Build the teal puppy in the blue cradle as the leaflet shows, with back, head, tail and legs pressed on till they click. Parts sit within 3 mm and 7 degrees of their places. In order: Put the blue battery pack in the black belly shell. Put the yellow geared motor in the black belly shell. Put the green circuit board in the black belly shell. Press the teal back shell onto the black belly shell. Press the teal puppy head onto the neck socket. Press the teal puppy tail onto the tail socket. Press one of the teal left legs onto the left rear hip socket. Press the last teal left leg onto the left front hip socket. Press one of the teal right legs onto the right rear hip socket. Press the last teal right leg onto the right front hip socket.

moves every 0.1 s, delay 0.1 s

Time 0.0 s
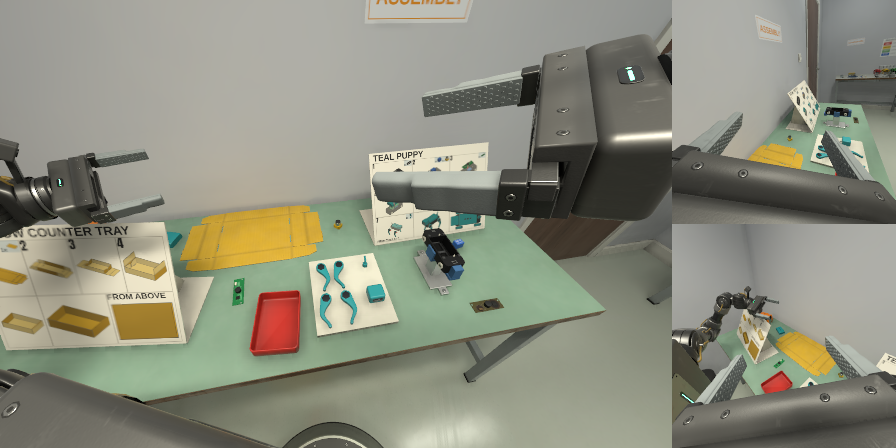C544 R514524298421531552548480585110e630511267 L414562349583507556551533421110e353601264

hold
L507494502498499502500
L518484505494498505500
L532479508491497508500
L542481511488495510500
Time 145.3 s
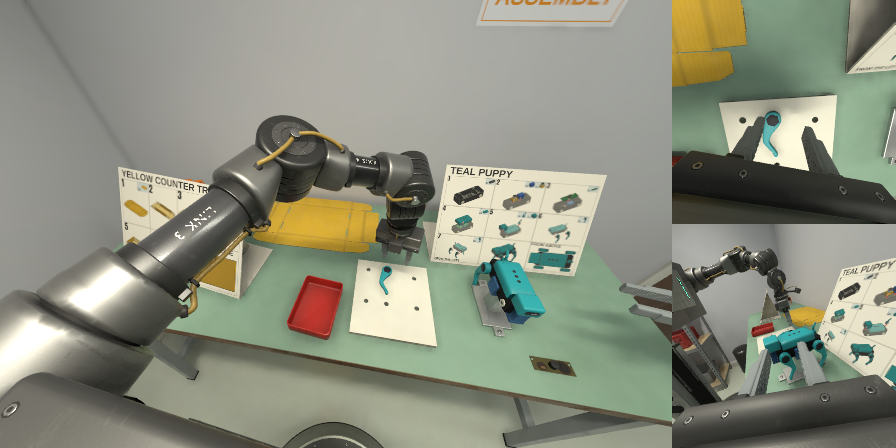C544 R639605306410510542542500591038e657568220 L542637356508600505590495457057e481547333

L491507500496494506497
L496506500
L499504500
L499502500500500500500
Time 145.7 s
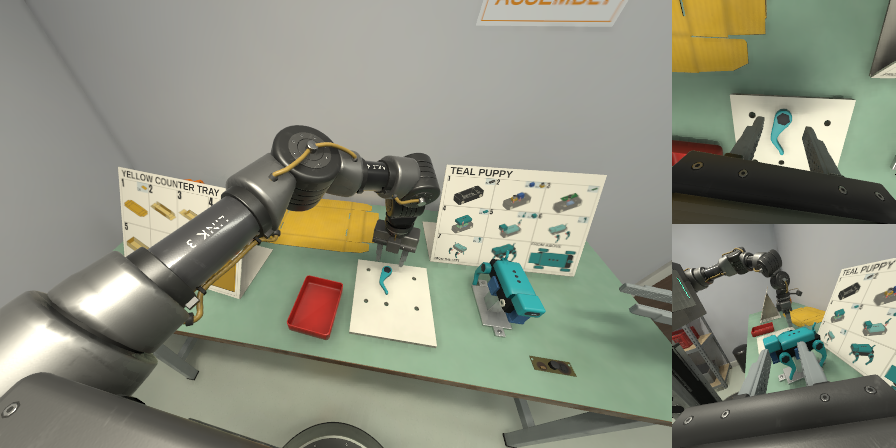C544 R639605306410510542542500591038e657568220 L539640356500600500593500464054e486550330

hold
hold
hold
L499508498501499499487
L498517496502498499500
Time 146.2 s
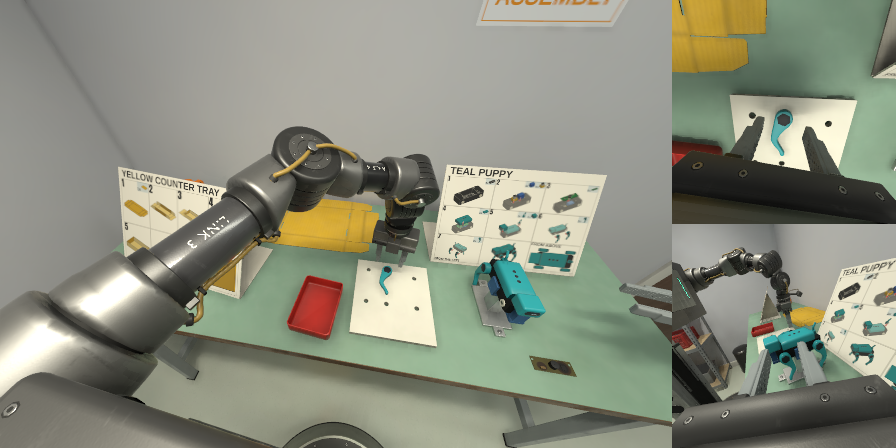C544 R639605306410510542542500591038e657568220 L538641356501600501594500465052e486551330

L498522497
L499521499
L501517500
L501513500
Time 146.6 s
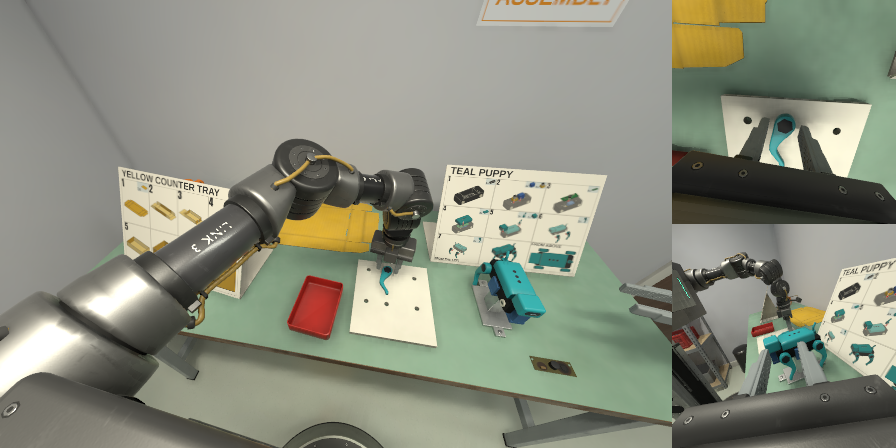C544 R639605306410510542542500591038e657568220 L538650355501600502594500466041e486556331

L500506501
hold
L499500500
L499500500500500499478
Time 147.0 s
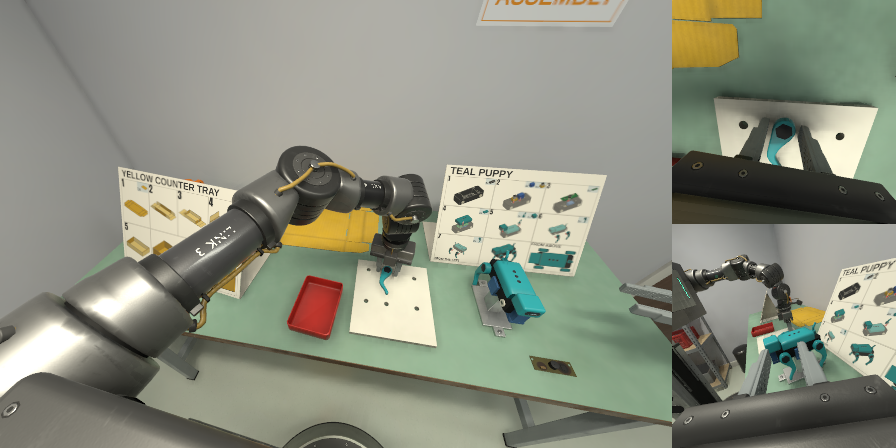C544 R639605306410510542542500591038e657568220 L538651355501600502594500466041e486557330

hold
hold
hold
hold
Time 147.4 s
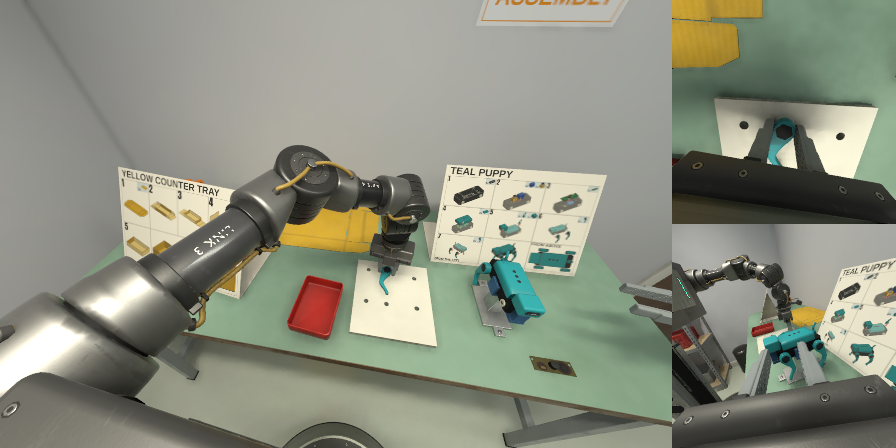C544 R639605306410510542542500591038e657568220 L538651355502600502594499466029e485557331

hold
L501488499501501500500
L502476499501502499500
L506469497504505495500
L512470493507508490500
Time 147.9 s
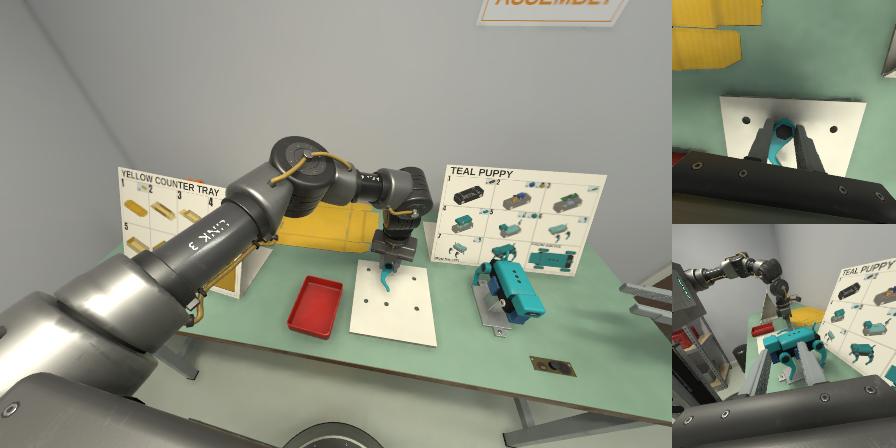C544 R639605306410509542542500591038e657568220 L539644355505600504593497463029e482552332

L516470490509511487500
L517470490509511487500
L517470490509511487500e479479506
L517472490509512487500
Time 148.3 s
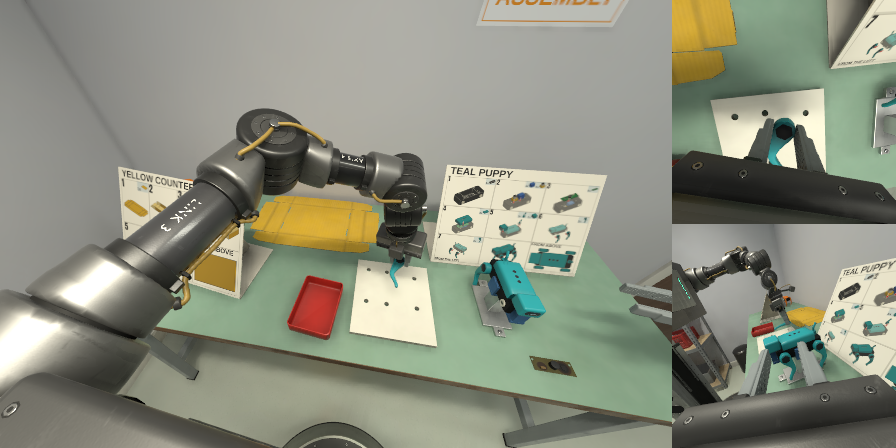C544 R639605306410510542542500591038e657568220 L545633351521597514586488450029e475545336

L517475490509512487500
L516478490509512487500
L516483490509511487500
L517487489509512486500
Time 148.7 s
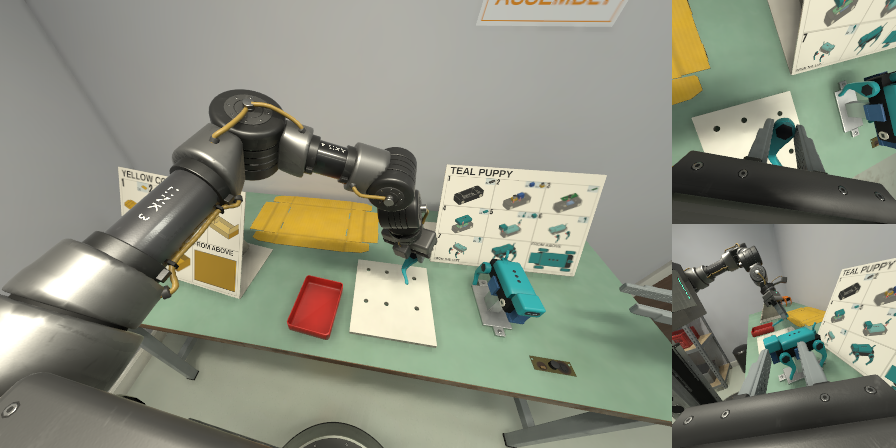C544 R639605306410510542542500591038e657568220 L552623347541589521574481435029e467540338

L517493489509512486500
L516497489509511487500
L516501488510511487500
L516503489510511487500
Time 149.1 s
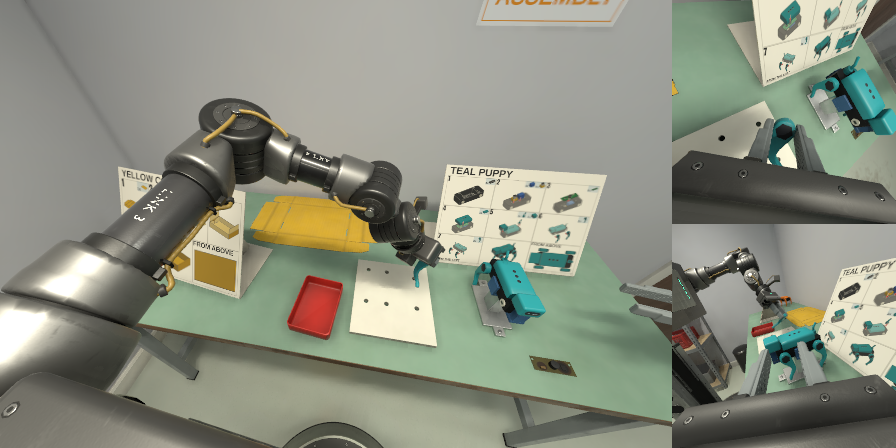C544 R639605306410510542542500591038e657568220 L559620342560577523558478422029e462543340

L516505488509512486500
L516506487509512486500
L516506488509512486500
L516505488510512487500
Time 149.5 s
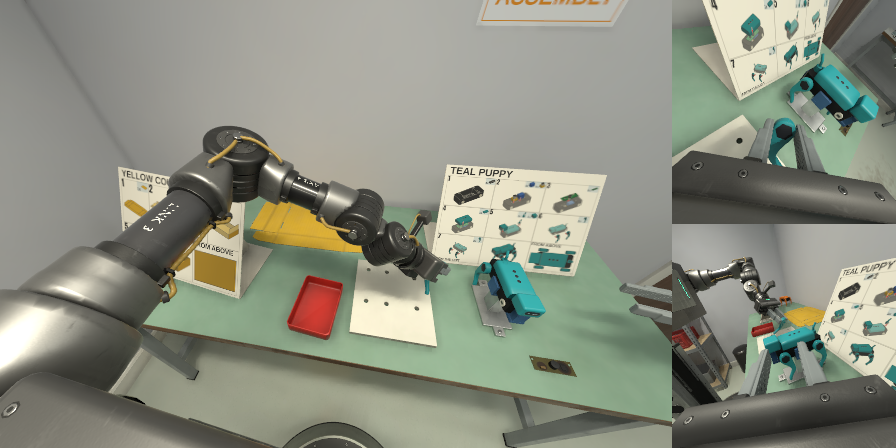C544 R639605306410510542542500591038e657568220 L566622337577561521541480411029e457554342

L515504487510512487500
L515505487509511486500e497532498
L515505487509511486500e498531497
L515505486509512487500
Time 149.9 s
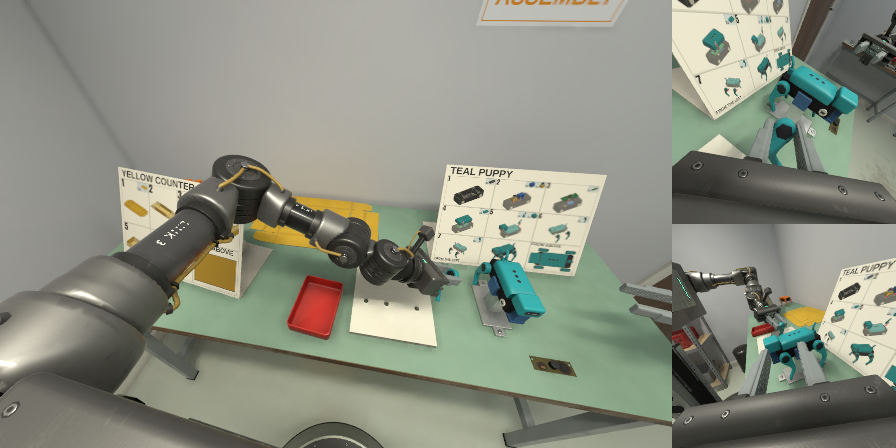C544 R639605306410510542542500591038e657568220 L573624332590540514520488403029e455569342

L515505486510512487500
L515504486510512486500
L514505486509511486500
L513505486509511487500
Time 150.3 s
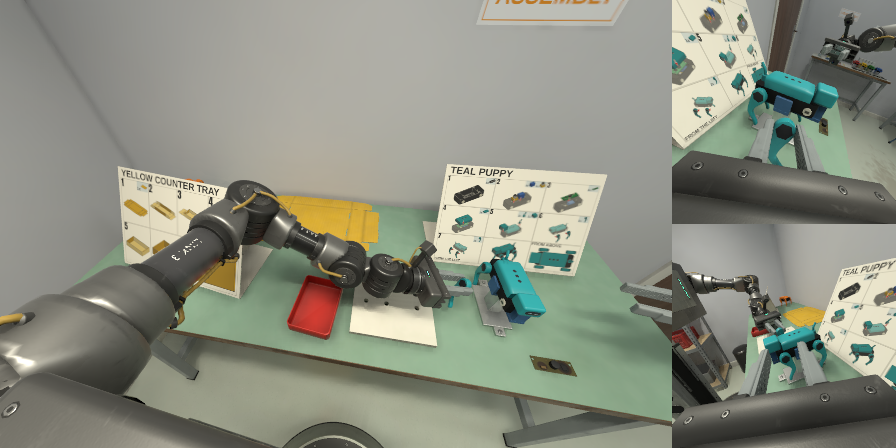C544 R639605306410510542542500591038e657568220 L578626327597524504505498400029e456579340

L513505486509512487500
L514505486509512487500
L518504486509510488500
L520503488507508490500
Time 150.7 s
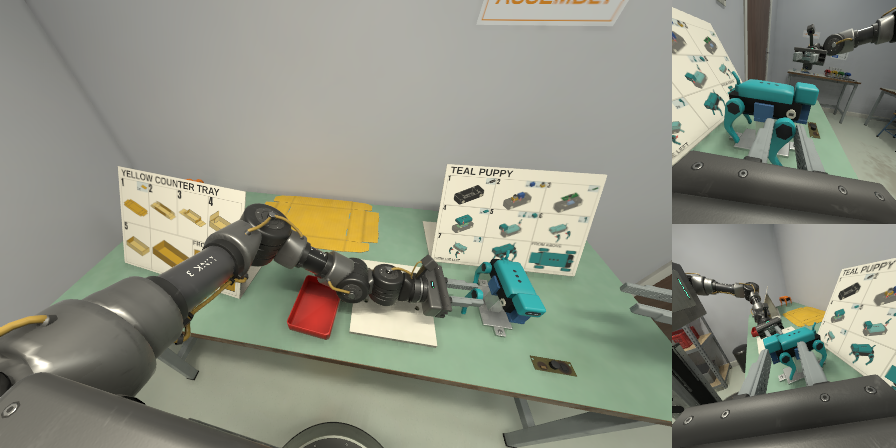C544 R639605306410510542542500591038e657567220 L584628321599506490489511401029e461590335

L516502492504505494500
L510501496
hold
L501500500
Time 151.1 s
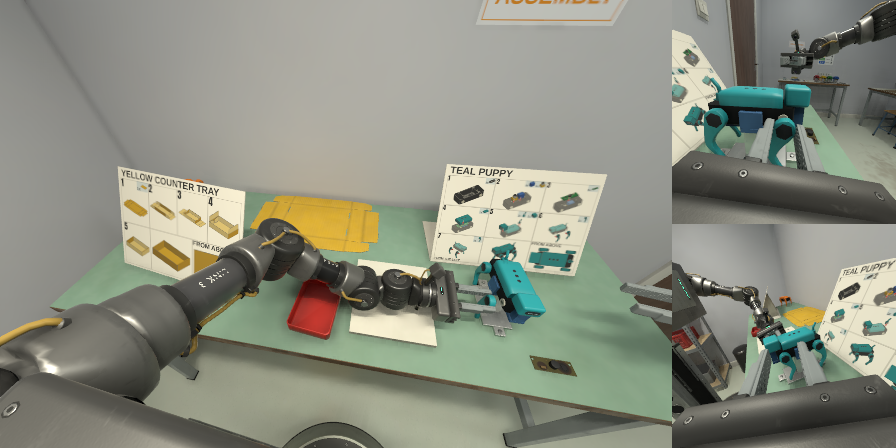C544 R639605306410510542542500591038e657567220 L589629318599500484484517403029e467595331

hold
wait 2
L500499500
hold
hold
